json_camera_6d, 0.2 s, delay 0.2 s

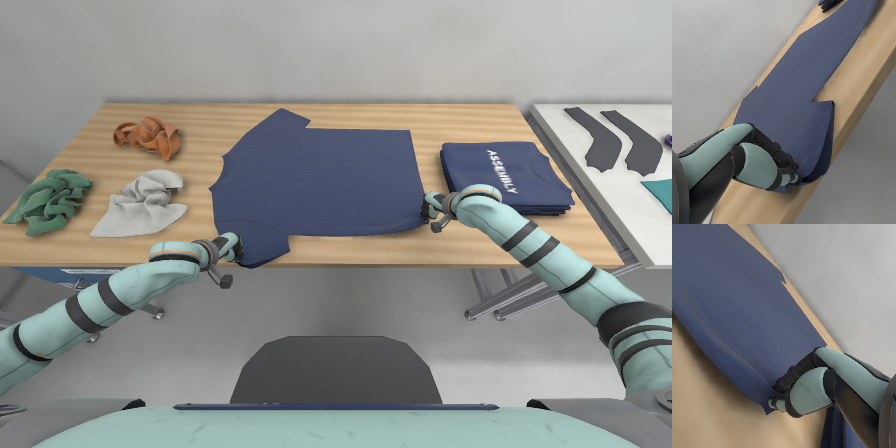R 255 -22 701, 0 51 86, -26 -83 50, 0, tips 13 30 105, 18 41 105, 4 42 106. L -250 82 630, 0 52 86, -21 84 -51, 0, tips 12 -32 105, 18 -39 105, 4 -40 105. Base. Head 0 53. Camera 1414, 0 -55 -84
{"right": {"position": [0.255, -0.022, 0.701], "rotation": [-0.966, 0.222, -0.134, -0.259, -0.829, 0.496], "gripper": 0.000, "thumb": [0.013, 0.030, 0.105], "index": [0.018, 0.041, 0.105], "middle": [0.004, 0.042, 0.106]}, "left": {"position": [-0.250, 0.082, 0.630], "rotation": [0.979, 0.175, -0.108, -0.205, 0.838, -0.505], "gripper": 0.000, "thumb": [0.012, -0.032, 0.105], "index": [0.018, -0.039, 0.105], "middle": [0.004, -0.040, 0.105]}, "base": [0.000, 0.000, 0.000], "head": [0.000, 0.920]}

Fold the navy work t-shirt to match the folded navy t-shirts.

{"right": {"position": [0.255, 0.006, 0.685], "rotation": [-0.966, 0.223, -0.131, -0.259, -0.834, 0.486], "gripper": 0.000, "thumb": [0.017, 0.063, 0.088], "index": [0.015, 0.020, 0.093], "middle": [0.004, 0.030, 0.099]}, "left": {"position": [-0.250, 0.110, 0.613], "rotation": [0.979, 0.176, -0.105, -0.205, 0.845, -0.493], "gripper": 0.001, "thumb": [0.017, -0.065, 0.088], "index": [0.014, -0.020, 0.093], "middle": [0.004, -0.030, 0.099]}, "base": [0.000, 0.000, 0.000], "head": [0.000, 0.920]}
